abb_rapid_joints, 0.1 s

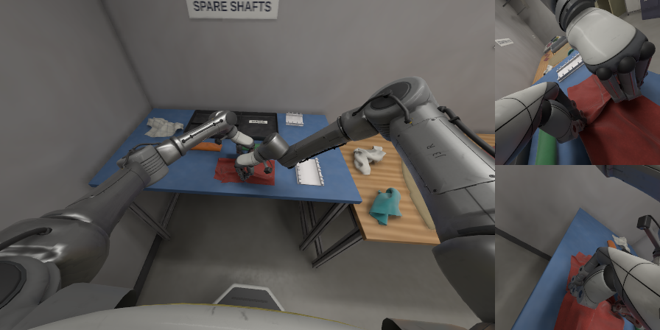R joints 91 29 -125 88 9 7 81, 594 64 28, 0 3 -100, 14 99 3, 0, tips 18 46 131, 25 51 135, 5 48 134, -11 51 132. L joints 58 28 -49 67 90 -68 -55, 716 64 30, 0 -3 -100, 0 100 -3, 0, tips 18 -46 132, 26 -52 135, 6 -44 131, -11 -51 131. Torso joints 833. Base. Head 5 48. Camera 136 7 630, 66 6 -75, 9 -100 0
T_ROB_R: MoveAbsJ [91.0,28.9,-125.5,88.1,9.1,6.9,81.3], vmax, fine, tool0;
T_ROB_R: g_MoveTo 0.0;
T_ROB_R: Set_thumb [18.0,45.5,131.4];
T_ROB_R: Set_index [25.3,51.2,134.8];
T_ROB_R: Set_middle [4.8,48.3,134.1];
T_ROB_R: Set_ring [-11.1,51.2,131.5];
T_ROB_L: MoveAbsJ [57.8,27.7,-49.2,67.2,90.3,-67.6,-54.6], vmax, fine, tool0;
T_ROB_L: g_MoveTo 0.0;
T_ROB_L: Set_thumb [18.0,-45.7,131.5];
T_ROB_L: Set_index [25.8,-52.3,135.2];
T_ROB_L: Set_middle [5.6,-43.6,131.4];
T_ROB_L: Set_ring [-11.0,-51.2,131.4];
Set_torso [833.5];
Set_base [0.0,0.0,0.0];
Set_head [5.0,48.0];

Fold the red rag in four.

T_ROB_R: MoveAbsJ [93.3,30.0,-126.0,89.8,9.3,7.8,81.8], vmax, fine, tool0;
T_ROB_R: Set_thumb [20.7,74.8,115.6];
T_ROB_R: Set_index [18.8,30.4,123.6];
T_ROB_R: Set_middle [5.4,39.7,128.3];
T_ROB_L: MoveAbsJ [58.6,28.2,-48.7,68.6,90.4,-68.5,-52.8], vmax, fine, tool0;
T_ROB_L: Set_thumb [21.0,-75.7,115.5];
T_ROB_L: Set_index [18.7,-30.1,123.1];
T_ROB_L: Set_middle [5.3,-40.0,128.0];
